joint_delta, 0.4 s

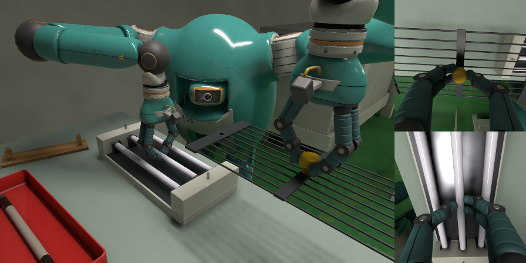R joints 116 47 -77 124 96 -85 126, 359 -27 60, -1 0 -100, 91 -41 -1, 8, tips 0 -12 144, 12 13 146, -12 13 146. L joints 119 84 -71 97 -73 102 -72, 507 305 203, 1 0 -100, -41 -91 0, 17, tips 0 18 145, 12 -15 146, -12 -17 146. Torso joints 391. Base. Camera 874 281 406, -83 -34 -44, -38 93 1

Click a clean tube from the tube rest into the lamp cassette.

R485493473500469521502492t500532479i500471484m500471484 L500497500495499501498485t500477489i500515494m500522490
